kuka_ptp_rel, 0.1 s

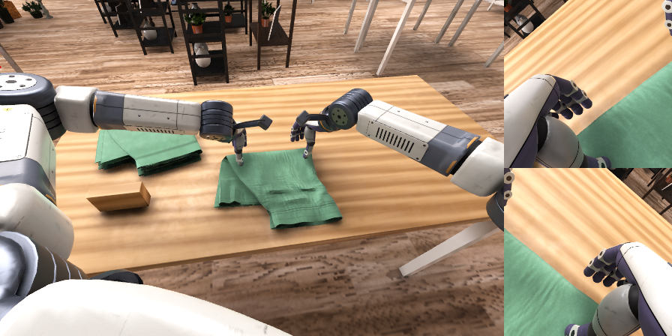R joints 83 12 -94 70 78 -47 25, 640 76 54, -10 8 -99, 77 64 -3, 64, tips 15 8 125, 21 86 126, 4 87 125, -12 88 121, -27 89 109. L joints 87 57 -103 116 45 -68 94, 550 235 52, 2 -13 -99, -94 -33 2, 64, tips 15 -7 124, 21 -87 125, 4 -86 125, -12 -87 121, -28 -89 109. Torso joints 635. Base. Head 22 50. Camera 121 29 542, 60 24 -77, 37 -93 0

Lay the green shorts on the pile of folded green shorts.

R: PTP_REL {A1 -0.32, A2 -0.08, A3 -0.06, A4 -0.21, A5 -0.17, A6 0.23, A7 -0.08}
R: GRIP(63.8)
L: PTP_REL {A1 -0.39, A2 -0.12, A3 -0.08, A4 -0.20, A5 -0.41, A6 0.22, A7 0.20}
L: GRIP(64.8)
